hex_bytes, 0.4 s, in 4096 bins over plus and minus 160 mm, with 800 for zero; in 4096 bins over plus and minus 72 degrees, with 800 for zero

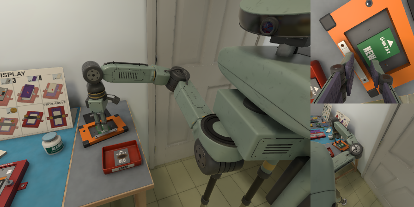R -227 432 520, 0 100 0, -7 0 100, 28. Base. Camera 495, 1 52 85, 100 -1 0

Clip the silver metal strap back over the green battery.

7A675C7FA7FD80555DC3C800800800
